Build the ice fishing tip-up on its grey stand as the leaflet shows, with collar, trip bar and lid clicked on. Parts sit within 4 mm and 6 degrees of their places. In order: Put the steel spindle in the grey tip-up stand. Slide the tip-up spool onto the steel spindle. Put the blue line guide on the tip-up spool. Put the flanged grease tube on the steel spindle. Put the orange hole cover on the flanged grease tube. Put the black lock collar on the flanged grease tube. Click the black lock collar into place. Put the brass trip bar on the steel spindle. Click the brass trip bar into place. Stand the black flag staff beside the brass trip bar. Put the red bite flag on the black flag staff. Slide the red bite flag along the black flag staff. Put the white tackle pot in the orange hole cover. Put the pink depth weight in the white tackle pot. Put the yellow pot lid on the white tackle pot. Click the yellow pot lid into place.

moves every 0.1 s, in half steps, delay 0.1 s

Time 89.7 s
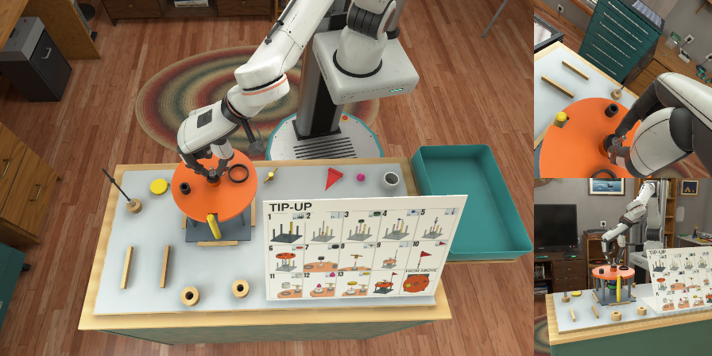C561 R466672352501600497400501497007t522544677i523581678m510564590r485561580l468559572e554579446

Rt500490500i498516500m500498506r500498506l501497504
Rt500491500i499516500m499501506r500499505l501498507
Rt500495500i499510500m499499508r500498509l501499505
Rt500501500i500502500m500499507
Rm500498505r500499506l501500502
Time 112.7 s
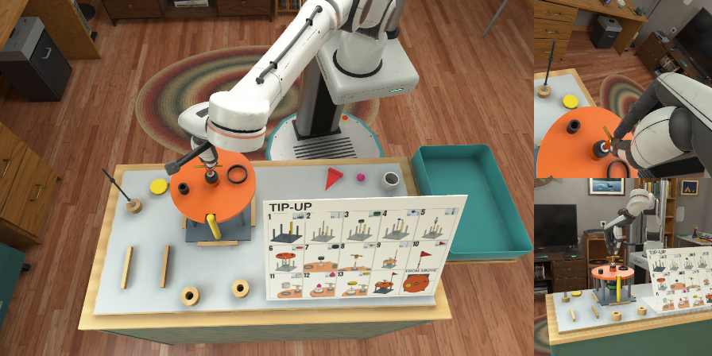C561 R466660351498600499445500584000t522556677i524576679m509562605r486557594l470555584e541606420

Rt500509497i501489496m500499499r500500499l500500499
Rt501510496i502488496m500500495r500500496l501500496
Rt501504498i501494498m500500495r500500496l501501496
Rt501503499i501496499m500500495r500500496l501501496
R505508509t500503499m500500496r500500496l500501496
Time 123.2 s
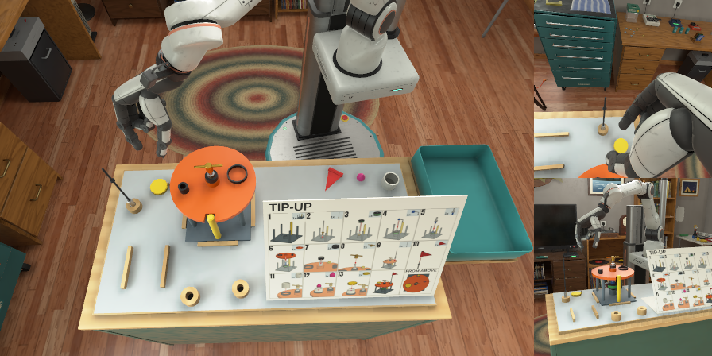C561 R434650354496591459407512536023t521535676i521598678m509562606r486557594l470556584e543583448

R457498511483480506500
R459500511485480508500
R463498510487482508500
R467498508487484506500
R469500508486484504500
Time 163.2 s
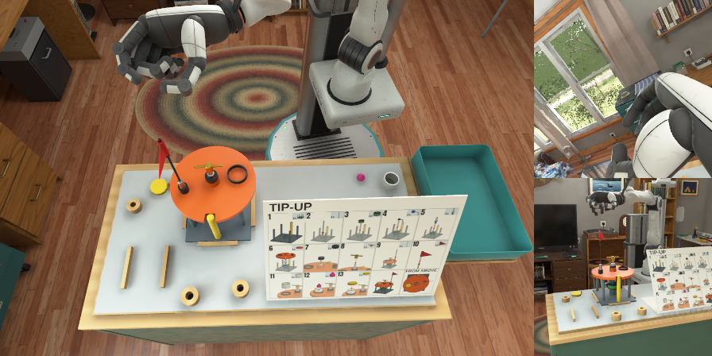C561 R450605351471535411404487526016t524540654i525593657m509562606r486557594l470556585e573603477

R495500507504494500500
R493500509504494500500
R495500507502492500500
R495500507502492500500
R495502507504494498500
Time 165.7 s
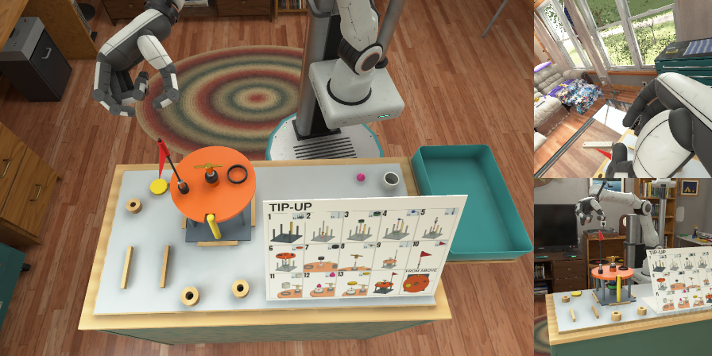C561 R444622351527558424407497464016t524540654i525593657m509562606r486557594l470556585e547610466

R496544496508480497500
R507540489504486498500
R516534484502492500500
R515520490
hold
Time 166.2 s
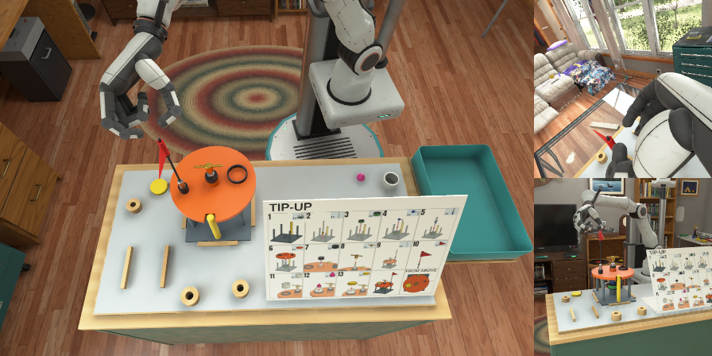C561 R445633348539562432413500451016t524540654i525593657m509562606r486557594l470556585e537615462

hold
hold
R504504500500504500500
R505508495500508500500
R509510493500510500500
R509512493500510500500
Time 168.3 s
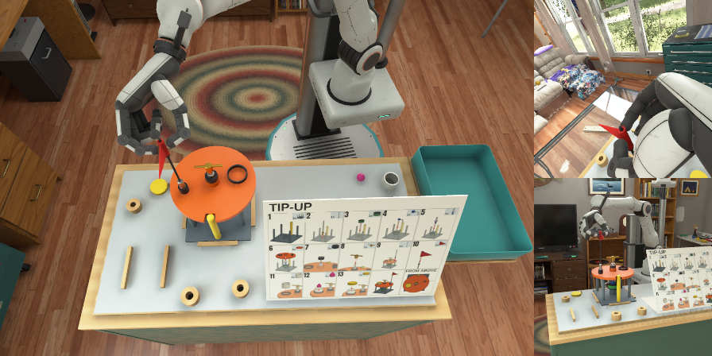C561 R449639342531562428408501461004t524547654i526584657m509562606r486557594l470556585e545612462

Rt500504500i500495500
Rt500504500i501495500
Rt500499500i500499499
Rt500501499i500497498m500500498r500500498l500500499
Rt501504498i501495497m500499495r500500496l500500496
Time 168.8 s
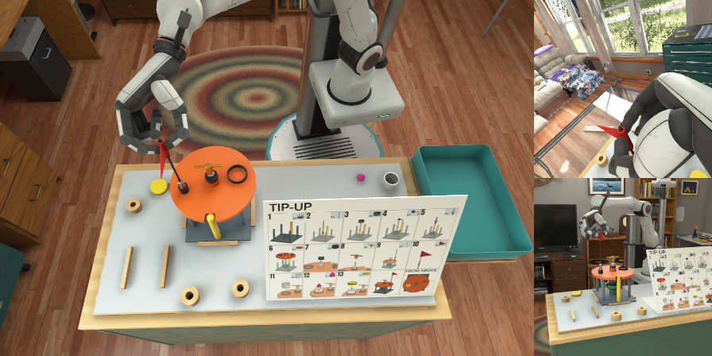C561 R449639342531562428408501461001t524549655i526580657m509562605r486557594l470556585e545612462

Rt501506497i501495497r500500496l501500496
Rm500500495r500500496l501501496
Rt501506498i501494498m500500495r500500496l501501496
Rm500500495r500500496
Rm500500496r500501496l500501497
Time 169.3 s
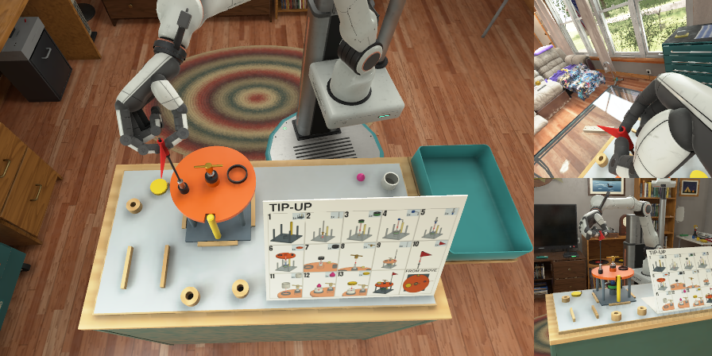C561 R449639342531562428408501461000t525550654i526578657m509561597r486557587l470557578e545612462

Rm500500496r500501496l500501497
R502500504500502500500m500500496r499501496l500501497
R502502504500508500500
R504500504500514500500m500501497r499501497l500501498
R505500505500520500500
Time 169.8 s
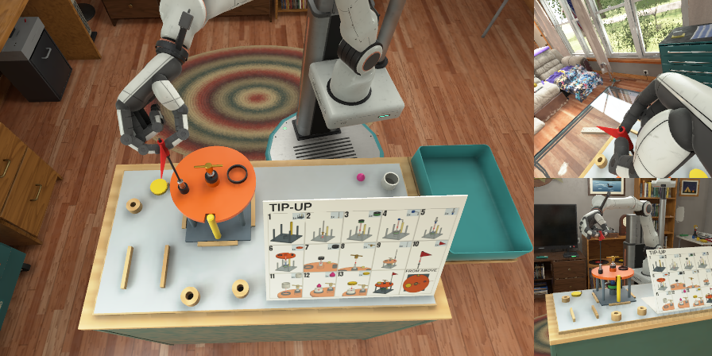C561 R449639342529561426407501465000t525550654i526578657m510561591r486558582l470558574e546611463

R505500505500522502500m500502498r500502498
R504500504500522502500
R502500504500522500500
R503502506502520500500m500501500r500502499
R503502506502518500500
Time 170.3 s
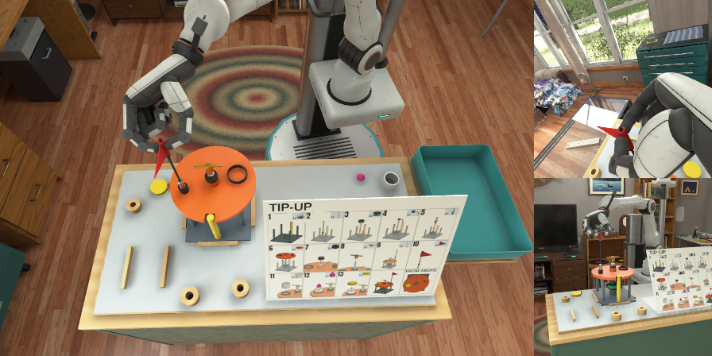C561 R448639342513561422401501484000t525550654i526578657m510563589r486560580l469559573e554608465

R504500504500516500500
R502500504500514500500
R502502504500514500500
R503500506500514502500
R503500506500512502500
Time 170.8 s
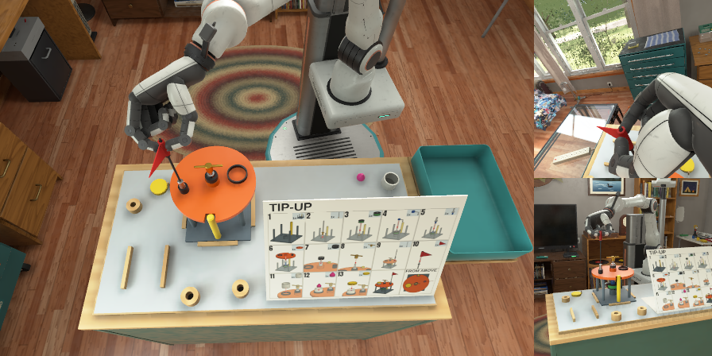C561 R448639342502562421400501499000t525550654i526578657m509564589r486561579l469559573e559606466

R502502504500512500500
R500502504500512498500
R502500504500512500500
R502500504502512500500
R502500504502514500500
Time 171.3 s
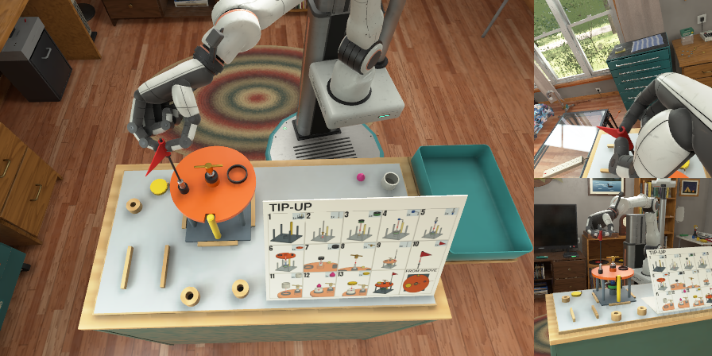C561 R448639342492562422401501510000t525550654i526578657m509564589r486561579l469559573e561606467

R502500504500514500500
R502500504500514500500
R503502506500516500500
R502502504500516500500
R500500504500518500500
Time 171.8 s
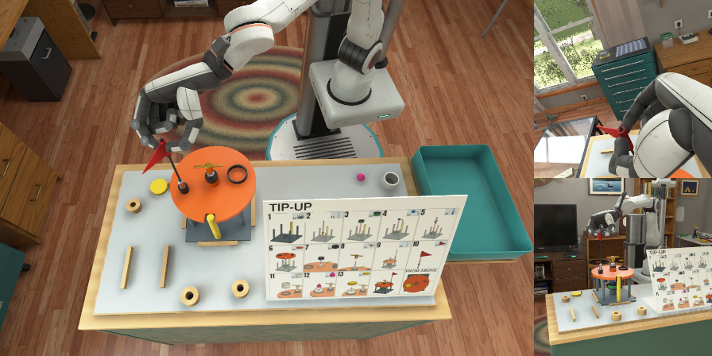C561 R448639343480562424403500526000t525550654i526578657m509564589r486561579l469559573e563606466

R502500502500522500500
R502500502500524500500
R502500502500526500500
R502502502500528500500
R504504502500530500500
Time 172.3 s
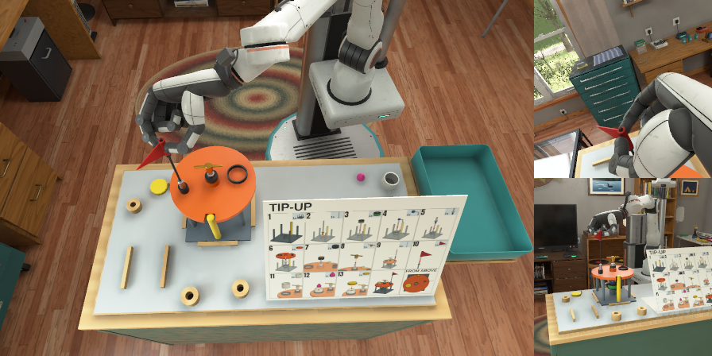C561 R447639343465562430411500545000t525550654i526578657m509564589r486561579l469559573e563606463

R504502502500532500500
R504502502500532500500
R502502502500530500500
R502504502502530498500
R502504500502528498500
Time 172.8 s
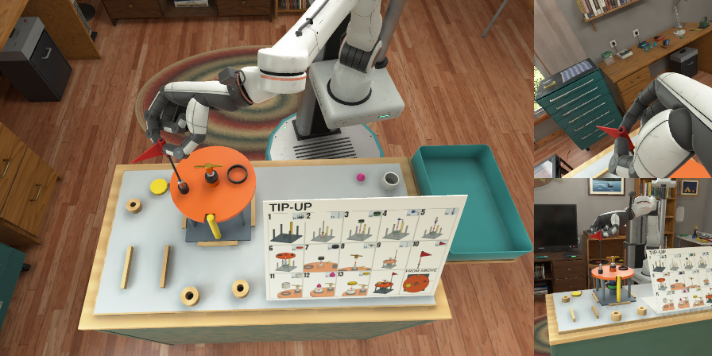C561 R447639343446561442427500568000t525550654i526578657m509564589r486561579l469559573e560610453

R502504500500528500500
R502504502500530500500
R504504502500528500500
R504506502500526500500
R502506504502524500500
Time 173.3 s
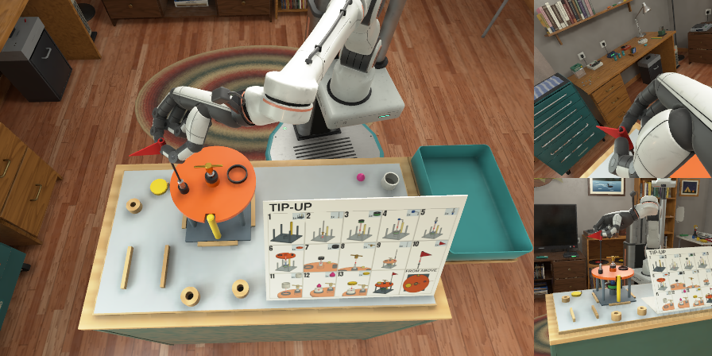C561 R447638344433561459448500585000t525550654i526578657m509564589r486561579l469559573e556617440

R502506504502522498500
R502506504500518498500
R502508504500514500500
R501506506500510500500
hold
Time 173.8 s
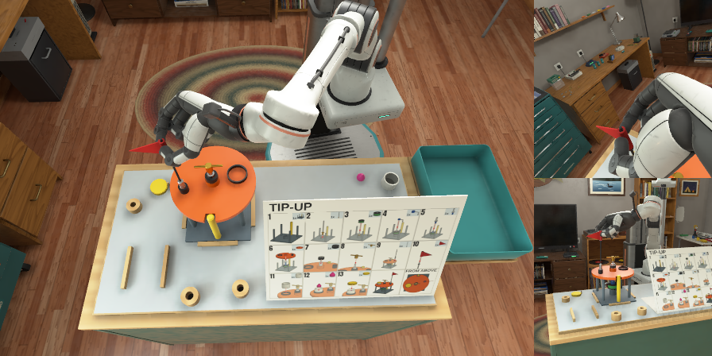C561 R447639344427562471463500593000t525550654i526578657m509564589r486561579l469559573e552627427

R501504508500502500500
R503504508
hold
hold
hold
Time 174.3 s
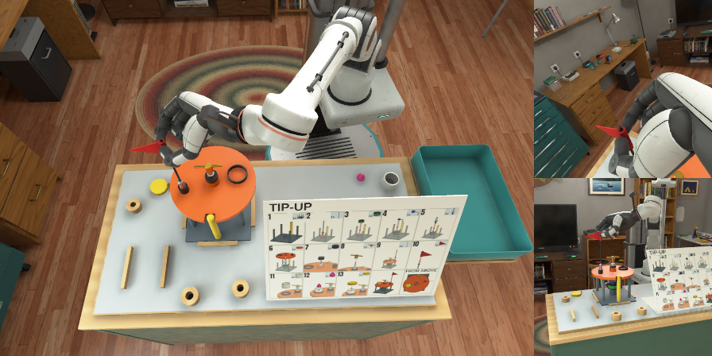C561 R446639344427562472465500594000t525550654i526578657m509564589r486561579l469559573e551629425

R501502508
R499502510
hold
hold
hold
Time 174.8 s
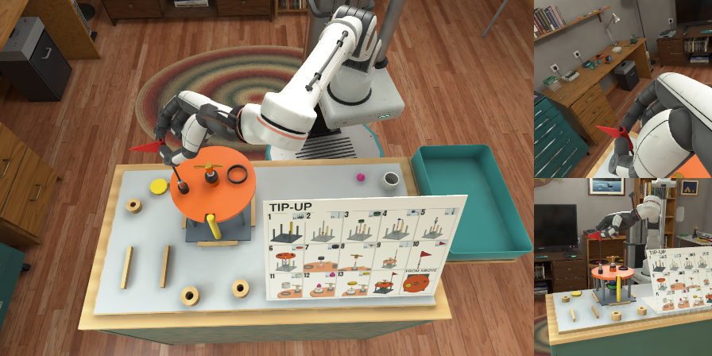C561 R446639345427562472465500594000t525550654i526578657m509564589r486561579l469559573e551629426

Rt501503499i501497498
Rt499500500i500499500
Rt500499500i500501500
Rt500498500i500502500
Rt500498500i499502500
Rt500497500i499503500
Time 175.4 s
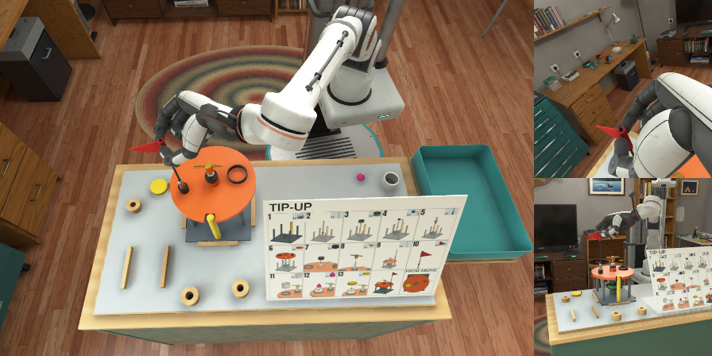C561 R446639345427562472465500594002t524548655i526580657m509564589r486561579l469559573e551629426

Rt500492500i499510500m500498506r500498505l500499502
Rt500492500i499511499m500497510l501497508
Rt500496500m500498511r500497509l500499506
Rm499500509r500499506l500499503
Rt500501500m499501506r499500505l500500502
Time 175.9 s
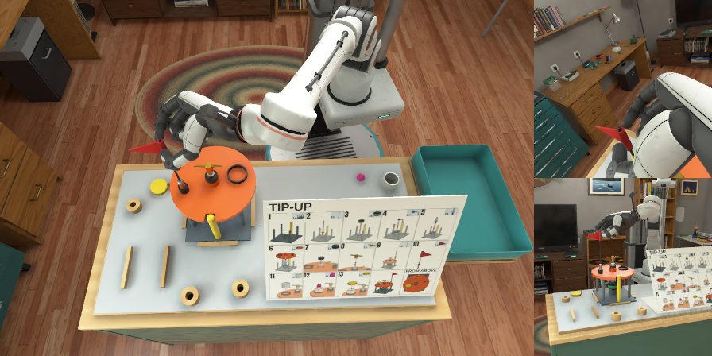C561 R446639344427562472465500594015t524540654i525591656m510561599r486558586l469557579e551629426

Rr500500503l501500502
Rm500500502r500500503l501500502
Rr500500503l501500502
Rr500499502l500500502
Rl500500502
Rl500499502
R509496509t500498500i500502500
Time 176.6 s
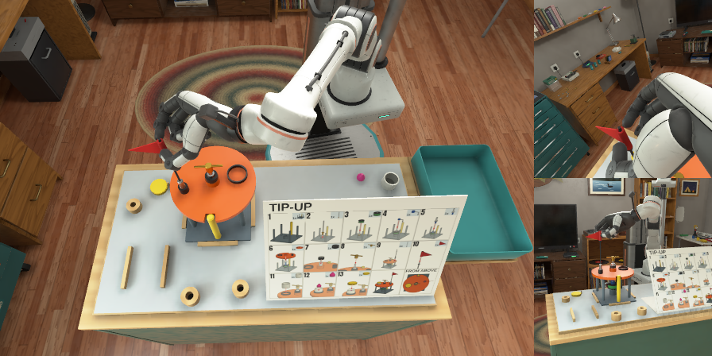C561 R446639344427562472465500594015t524541654i525593656m509561605r486557593l469556583e551629426

R522486514l501499501
R534476518
R541470521
R539470522
R532474518
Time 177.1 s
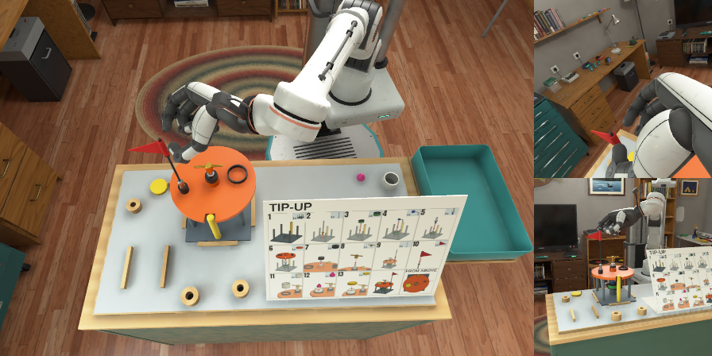C561 R453633347427562472464500593017t524539654i525594657m509562605r486557594l470555585e555623430

R522486516
R511496509
hold
hold
hold
